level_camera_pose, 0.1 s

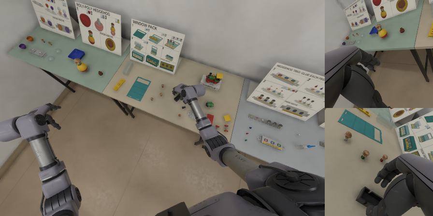R 117 824 414, 0 100 0, -70 0 72, 47, tips 15 16 124, 23 77 125, 5 78 125, -11 40 66, -27 38 59. L -553 632 193, 0 100 0, 36 0 -93, 96, tips 15 12 123, 26 -105 124, 5 -106 125, -16 -106 122, -40 -102 103. Base. Camera 882, 0 93 36, 100 0 0
R529706354500600500430500572047t500500500i500500500m500500500r500500500l500500500 L362658298500600500536500407096t500500500i500500500m500500500r500500500l500500500 B500500500

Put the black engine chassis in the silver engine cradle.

R530706355t500500501r500500501
